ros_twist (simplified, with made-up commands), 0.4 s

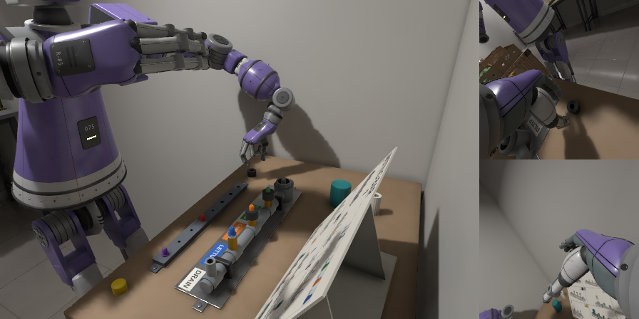R 416 -106 1316, 4 97 -24, 95 4 30, 96, tips 15 -12 123, 21 106 124, 4 106 125, -13 107 122. L 275 421 917, 0 1 -100, 58 81 1, 46, tips 15 -16 124, 24 -77 126, 6 -78 126, -10 -40 66. Base. Camera 712 -427 1356, -46 78 -42, 87 49 -4

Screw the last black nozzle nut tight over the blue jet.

right_twist: {linear: {x: 0.000, y: 0.000, z: 0.000}, angular: {x: 0.00, y: 0.00, z: 0.00}}
right_gripper: {position: 0.096}
right_thumb: {thumb_x: 0.000, thumb_y: 0.000, thumb_z: 0.000}
right_index: {index_x: 0.000, index_y: 0.000, index_z: 0.000}
right_middle: {middle_x: 0.000, middle_y: 0.000, middle_z: 0.000}
right_ring: {ring_x: 0.000, ring_y: 0.000, ring_z: 0.000}
left_twist: {linear: {x: -0.033, y: -0.001, z: -0.093}, angular: {x: -0.02, y: 0.00, z: 0.00}}
left_gripper: {position: 0.042}
left_thumb: {thumb_x: 0.000, thumb_y: -0.008, thumb_z: 0.000}
left_index: {index_x: 0.001, index_y: 0.009, index_z: 0.000}
left_middle: {middle_x: 0.000, middle_y: 0.011, middle_z: 0.001}
left_ring: {ring_x: 0.000, ring_y: 0.000, ring_z: 0.000}
cmd_vel: {linear: {x: 0.000, y: 0.000}, angular: {z: 0.000}}
